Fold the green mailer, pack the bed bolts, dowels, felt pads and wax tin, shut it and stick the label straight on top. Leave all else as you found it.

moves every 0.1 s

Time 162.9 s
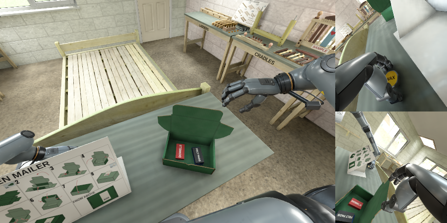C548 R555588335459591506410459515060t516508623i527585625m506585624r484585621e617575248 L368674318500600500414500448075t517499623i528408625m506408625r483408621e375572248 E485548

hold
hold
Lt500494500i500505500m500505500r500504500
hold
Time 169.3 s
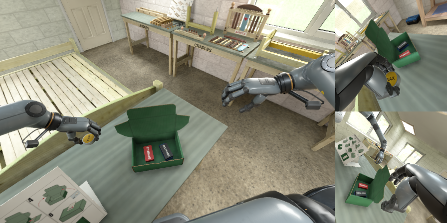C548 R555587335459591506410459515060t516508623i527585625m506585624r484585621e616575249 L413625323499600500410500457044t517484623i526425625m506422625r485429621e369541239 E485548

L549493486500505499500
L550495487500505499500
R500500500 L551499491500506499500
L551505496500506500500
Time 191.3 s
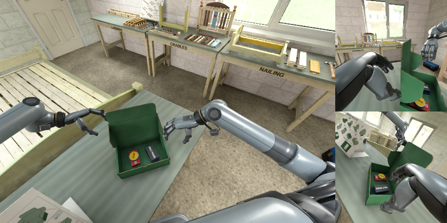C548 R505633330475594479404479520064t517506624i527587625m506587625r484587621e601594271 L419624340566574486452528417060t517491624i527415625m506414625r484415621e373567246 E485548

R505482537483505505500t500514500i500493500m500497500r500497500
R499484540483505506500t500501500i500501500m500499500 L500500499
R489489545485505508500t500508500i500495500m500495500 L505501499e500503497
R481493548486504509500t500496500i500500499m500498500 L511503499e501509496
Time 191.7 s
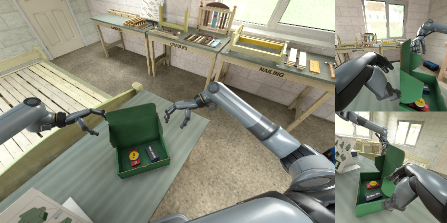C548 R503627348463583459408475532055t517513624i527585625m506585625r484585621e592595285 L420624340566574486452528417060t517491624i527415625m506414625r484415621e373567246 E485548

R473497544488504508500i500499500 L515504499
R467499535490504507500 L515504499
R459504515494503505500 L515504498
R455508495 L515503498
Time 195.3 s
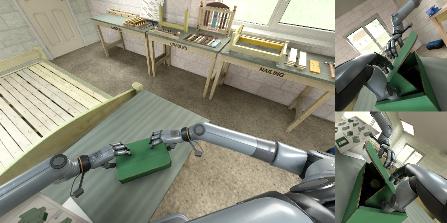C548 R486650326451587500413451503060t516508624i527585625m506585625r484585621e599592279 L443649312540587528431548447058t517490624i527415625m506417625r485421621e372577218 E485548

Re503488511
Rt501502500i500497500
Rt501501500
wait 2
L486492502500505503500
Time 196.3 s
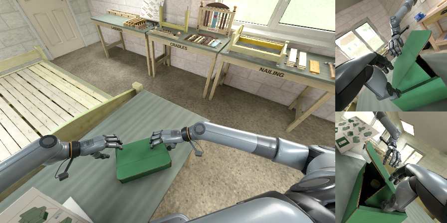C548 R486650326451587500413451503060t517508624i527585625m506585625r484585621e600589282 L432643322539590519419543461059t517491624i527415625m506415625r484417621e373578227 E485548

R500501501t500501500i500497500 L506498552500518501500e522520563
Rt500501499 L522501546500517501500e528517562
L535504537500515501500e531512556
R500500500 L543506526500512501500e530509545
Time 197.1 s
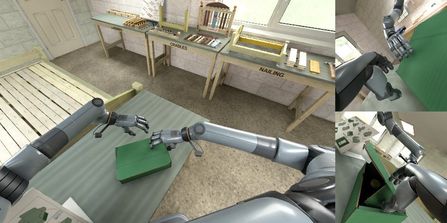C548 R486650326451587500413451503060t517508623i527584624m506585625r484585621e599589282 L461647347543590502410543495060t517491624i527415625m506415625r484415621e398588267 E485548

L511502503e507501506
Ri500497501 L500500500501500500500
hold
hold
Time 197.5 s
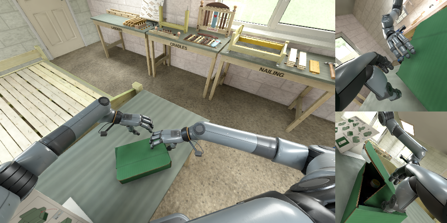C548 R486650326451587500413452503060t517508623i527584624m506585625r484585621e599589282 L464647348542591502410543496060t517491624i527415625m506415625r484415621e400588269 E485548

Rt500501501
Ri500499500
hold
Ri500499500 L500499499
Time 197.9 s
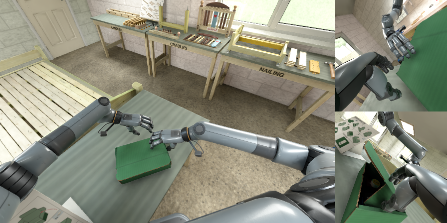C548 R486650326451587500413451503060t516508624i527584625m506585625r484585621e599589282 L464647348543590502410543496060t517491624i527415625m506415625r484415621e399588269 E485548

Rt501501500
hold
hold
R502498501t500498500i500503500m500503500r500503500 L505512499
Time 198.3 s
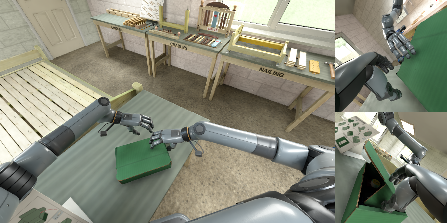C548 R486650326452587500413452503060t517508624i527584625m506585625r484585621e599589282 L464647348542591502410543496060t517491624i527415625m506415625r484415621e399588269 E485548

R505496502t500491500i501509500m500508500r499508500 L510524497
R505497501t500485500i502516500m500513500r499512500 L511527495
R503496498t500487500i502517499m500513500r499511500 L506523495
R508482490501504504500i501513498r499508500 L502519495
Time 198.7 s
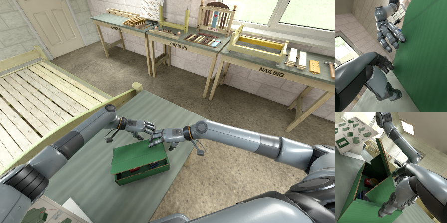C548 R488647326451587500413451503092t517493624i529604624m506599625r483598621e601588281 L467658346543590502410543496060t517491624i527415625m506415625r484415621e404593269 E485548

R513467482502509507500 L500515496
R512465478503513510500i500498501 L500508497
R506471478503514511500i499495502
R499478479502515511500 L501503499500501501500
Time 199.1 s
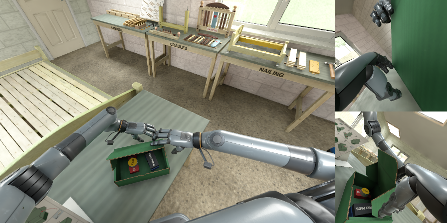C548 R492635319441580512421440515093t517493624i529604624m506601625r483601621e611580270 L467660346543590502410543496061t517491624i527412625m506415625r484415621e406594269 E485548

R491482479502514511500i500497501 Li500504500
R480489476502510508500i500499500e500485518 Li500505500
R472496474501506505500
R466502474 Li499506500
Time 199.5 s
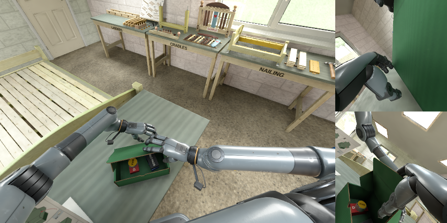C548 R482630307435572524433431525090t517493624i528597626m506601625r483601621e611574274 L468660346544590501410544497062t517492624i527412624m506415625r484415621e406594269 E485548

R461505471i500503498
R468505476i501505497 Li499507500
R485503487i501506497
Li499508500
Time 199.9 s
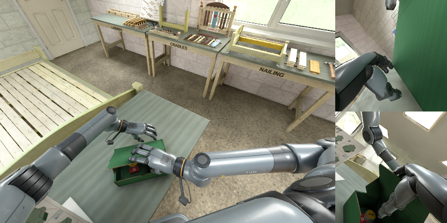C548 R472631299435572524432431525092t517493624i529601624m506601625r483601621e604581284 L468660346544590501410544497062t517492624i527412624m506415625r484415621e406594269 E485548

R501500500500500500500i500502500 Li499509500
Ri500499501
Li499509500
Ri500498501
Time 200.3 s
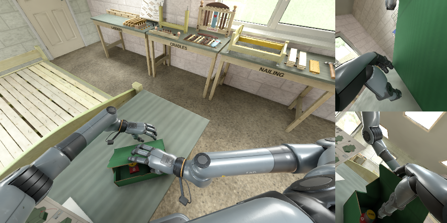C548 R472631299435572524433431525092t517493624i529602624m506601625r483601621e604581284 L468660346544590501410544497061t517492624i527413624m506415625r484415621e406594269 E485548

R500502499i500498501 Li499509500
R502511492 Li499510500
R503520485i500497501 L498503500
R504525482
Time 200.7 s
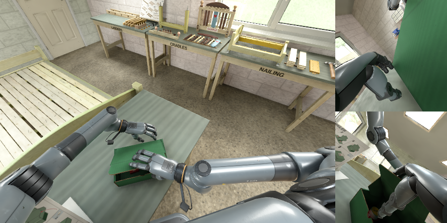C548 R473637295435572524433431525092t517493624i529601625m506601625r483601621e604584280 L468660346544590501410544497061t517492624i527414625m506415625r484415621e406594269 E485548

R504528482i500498500e502521469 Li499511500
R504529484i500498500
R504530487
R503531489i500498500
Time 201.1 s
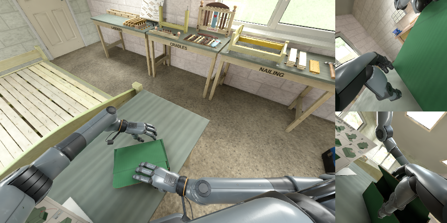C548 R475649288435572524433431525092t517493624i529601625m506601625r483601621e604593266 L468660346544590501410544497061t517492624i527414625m506415625r484415621e406594269 E485548

R502532491
R502532493 Li499511500
R502530494 L498504501
R501519497
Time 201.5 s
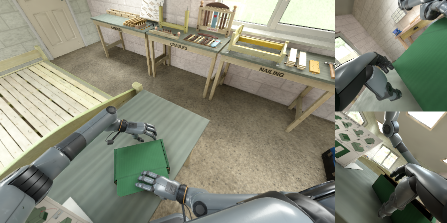C548 R476662285435572524433431525092t517493624i529601624m506601625r483601621e601599260 L468660346544590501410544497061t517492624i527415625m506415625r484415621e406594269 E485548

R500507500
hold
hold
L498498501
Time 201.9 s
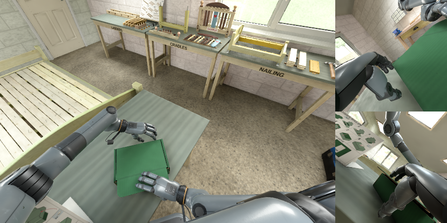C548 R476663285435572524433431525091t517493624i529600624m506601625r483601621e600600260 L468660346544590501410544497061t517492624i527415625m506415625r484415621e406594269 E485548

L498492499e491494499
R500500500 L499492492500504502500
Ri500499501 L500495485500508501500i500498500
R501500500 L501502487500506500500i501492500
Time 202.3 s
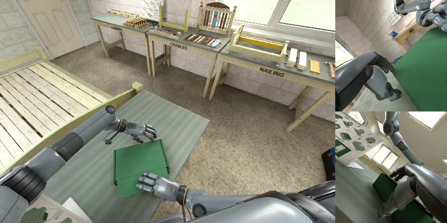C548 R476663284435572524432431525092t517493624i529601625m506601625r483601621e600600260 L468658341542591498409542503057t517492624i526423625m506415625r484415621e403593268 E485548

L501508493i501491500
L501509497
L500509499i500498500
hold
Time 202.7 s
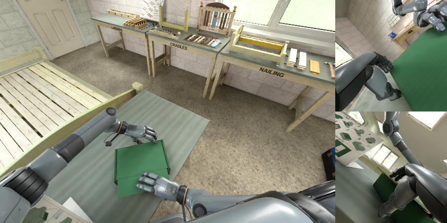C548 R476663285435572524432431525091t517493624i528600625m506601625r483601621e601600260 L468660340543590498410543504062t517492624i527412625m506414624r484415621e404594268 E485548

Ri500501500
Li500504500
Li500505500m500502500
hold
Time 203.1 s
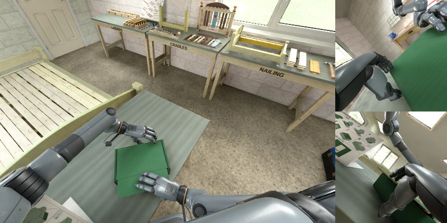C548 R476663285435572524432431525092t517493624i529601625m506601625r483601621e600600260 L468660340544590498410544504062t517492624i527412624m506414624r484415621e404594268 E485548

Re500504484 Li499506500
Re498508470
Re496508466 Li499507501
Re495507471
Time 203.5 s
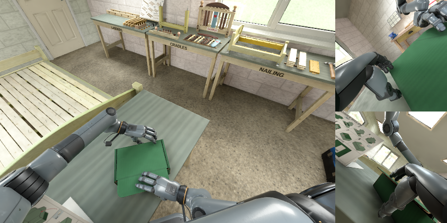C548 R476663285435572524432431525092t517493624i529601625m506601625r483601621e600602250 L468660340544590498410544504062t517492624i527413624m506415624r484415621e404594268 E485548

Re494506475 L500506500m500502501
Re494505479 Li499507500
Re494504482 Li499508500
Re494504485
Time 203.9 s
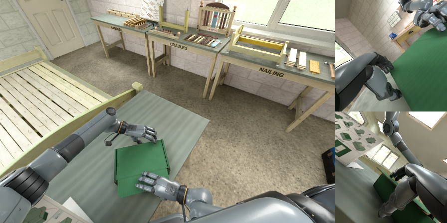C548 R476663284435572524432431525092t517493624i529601625m506601625r483601621e597604241 L468659341544590498410544504061t517492624i527414625m506415625r484415621e404594268 E485548

Re494503486 Lm500501500
Li499508500
Re497502493
hold
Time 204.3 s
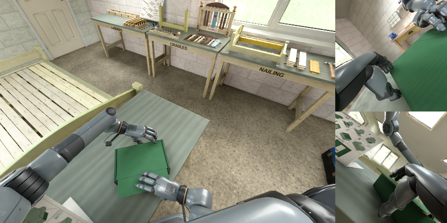C548 R476663285435572524432431525092t517493624i529601625m506601625r483601621e596605237 L468659340544590498410544504061t517492624i527414625m506415625r484415621e404594268 E485548

Li499509499
hold
hold
R494482493500505501500 Li499509500
R490464487501509502500 Lm500499501
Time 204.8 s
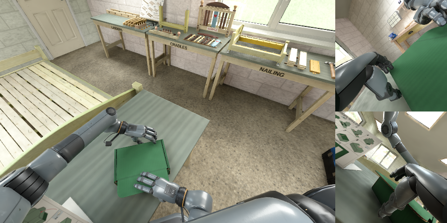C548 R474657282435571527435430528092t517493624i529601625m506601625r483601621e594605231 L468659340544590498410544504060t517492624i527414624m506416624r484415621e404594267 E485548

R493455491500508501500
R497454502 Li499510500
R496463519498499501500
R494475530497498502500
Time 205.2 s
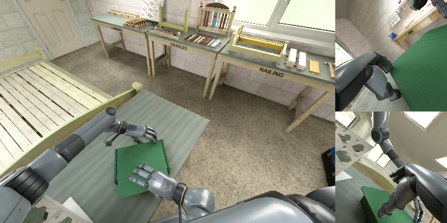C548 R472640286435571528436430532092t517493624i529601625m506601625r483601621e590603218 L468659341544590498410544504061t517492624i527415625m506415625r484415621e404594268 E485548

R494487523497499502500
hold
hold
R501500500 Li499510500
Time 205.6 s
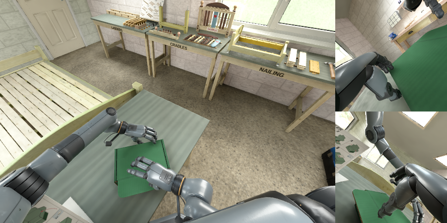C548 R471638289435571527437429533092t517493624i529601625m506601625r483601621e590605221 L468659340544590498410544504061t517492624i527415625m506415625r484415621e404594268 E485548

R501503501
R499516503498499501500 L499506499
R497529504496499502500 L500506498
R497535506494497504500 L499506498m500500499
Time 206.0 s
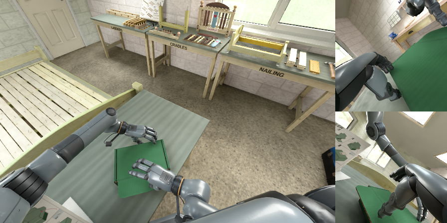C548 R470644290433570524438429534092t517493624i529601625m506601625r483601621e590606226 L468659340544590498410544503060t517492624i527416625m506415625r484415621e404594267 E485548

R499536507493496504500 L499505498
R501535507495497502500 L500502498500500500500
R500533506 L500499498500499497500
R498530506t499496499 L497498499500496492500
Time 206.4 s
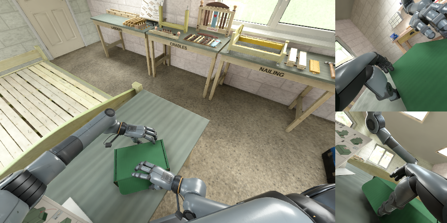C548 R470659292430569516439430537089t519495624i529601625m506601625r483601621e592608241 L468658339547588499412547502057t517492624i526422625m506415624r484415621e403595266 E485548

R497525506t497495499 L495498501500493488500i500504500
R496514509 L495498502500491487500i500495500
R496504513t497494498 L496498502501492488500i501492500
R497487514t497498499 L498499501501495492500t502499500i501493500
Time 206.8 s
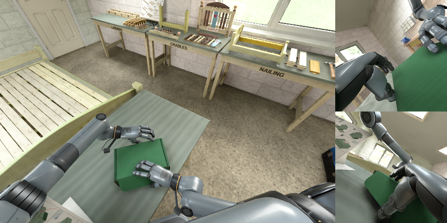C548 R469664296430570516439430537095t519489623i529601625m506601625r483601621e590610246 L467657340561579505421561494060t514493623i527419625m506415624r484415621e403599261 E485548

R498475511t496501500 L501500500500498497500t503498500
R498468510501500501500t496504501 Lt504498500
R497468510t496506502
R497470510t496507502 Lt505497501
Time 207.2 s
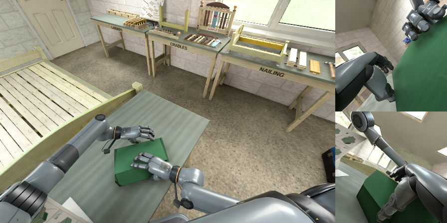C548 R468653300430569516439430537096t517487622i529601625m506601625r483601621e591610244 L467657341562578507423563493062t514493623i527416625m506415624r484415621e403600261 E485548

R497473510t497508502
R497481511t498508502 Lt505496501
R497488512 Lt505496500
R497495513t498505501
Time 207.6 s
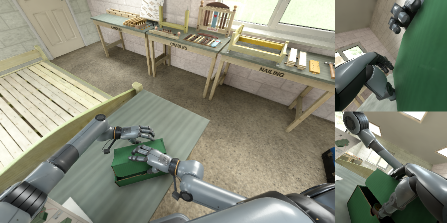C548 R467645304430569516439430537092t516493623i529601625m506601625r483601621e590610245 L467657341563578507423563493060t517492624i527416625m506415624r484415621e404600261 E485548

R496499512 L501500499e498497501
R497500508
Rt499503501 L500500499
hold
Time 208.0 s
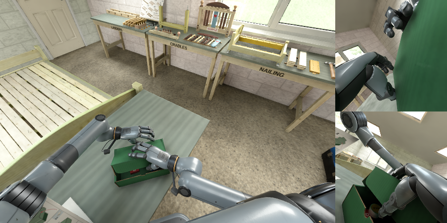C548 R466645307430569517440430537091t516494624i529601625m506601625r483601621e589611247 L467657340563578507423563493059t518491624i527416625m506415624r484415621e403599261 E485548

Rt500502500 Lt502498500
hold
Rt499501500
R498501501498499497500t499500500 Lt502499500
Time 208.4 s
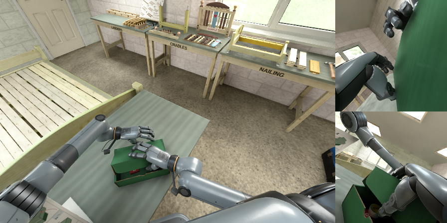C548 R466645307430569517440429537090t517495624i529601625m506601625r483601621e589611247 L467657340563578507423563493059t518491624i527416625m506415624r484415621e403599261 E485548

R496505502494499490500t499500500e484510487
R495507504492499486500e474515482 Lt501499500
R495508505492499485500t499500500e473515489
R495508506491500484500e474513499
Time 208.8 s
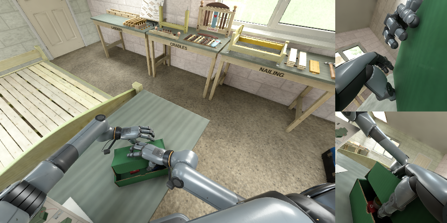C548 R465649309445583506426448544092t517493623i529601625m506601625r483601621e580616243 L467657340563578507423563493060t517491624i527416625m506415624r484415621e403599261 E485548

R495509506491500484500t498500500e476511507
R496508504491499485500t498502500i500499500e479509510
R497508500492499485500t498503500i500497500e482507510
R498508498494500488500t498504501i500498501r500498500
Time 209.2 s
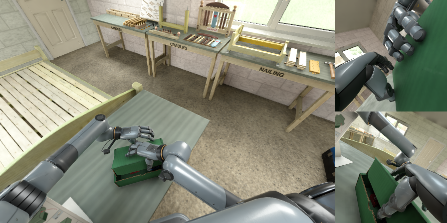C548 R464651309462592496418469549096t518491623i529606623m506603625r483601621e571620245 L466657341562578507422563493061t515493623i527416625m506415624r484415621e403599261 E485548

Rt499507502i500496502m500498500r500497500
Rt499506502 Lt504496500
Rt498505501m500497501
Rt498508502i499493503m500495501
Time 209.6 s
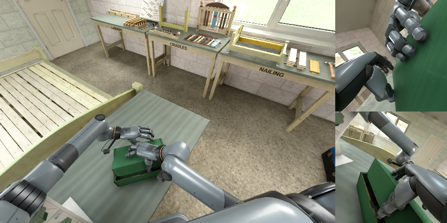C548 R464651309463593496419470550096t518492623i529608623m506605624r483598621e570620245 L466657341562578507422563493062t515493623i527416625m506415624r484415621e403599261 E485548

R498505500502499496500i499492503 Lt505495501
R497504499508500496500
R496504498509501494500 Lt505494501
R496504498506501491500t497506501 Lt505494501
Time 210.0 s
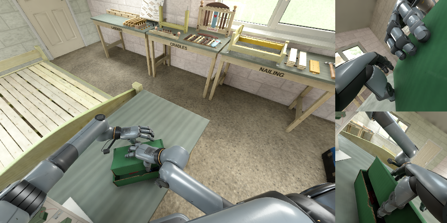C548 R463651309466594507419467548095t519494624i529608623m506602625r483598621e569620241 L466657341562578506422563493061t517492624i527416625m506415624r484415621e403599261 E485548

R497505497501502489500i499491503
R499508497496503487500i499493503
R500510497492504485500 L503500500t504495500
R501510497491505484500 Lt504495500
